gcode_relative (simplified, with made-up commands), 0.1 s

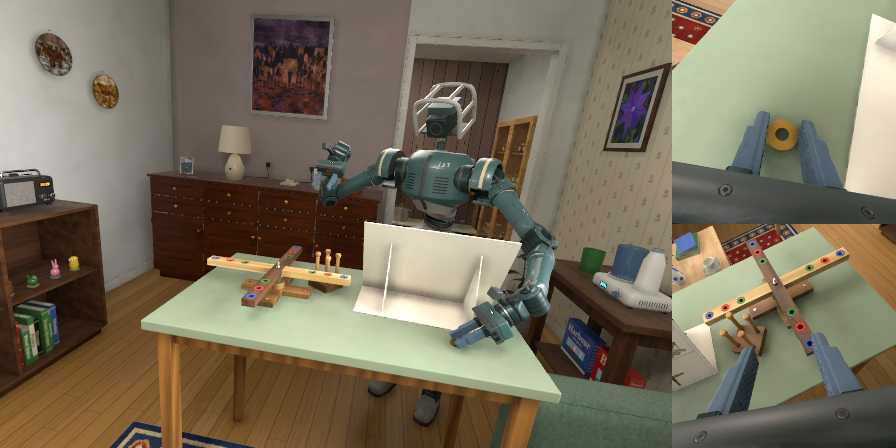R 463 -266 1092, 74 19 -64, 25 -97 0, 52. L 602 360 796, 51 -63 -58, -77 -63 0, 29. Base. Camera 1426 570 1264, -77 -60 -24, -63 77 9

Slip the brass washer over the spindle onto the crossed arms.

T2 G91 G1 X0.0 Y0.1 Z7.0 A0.0 B0.0 C0.0 S0.0
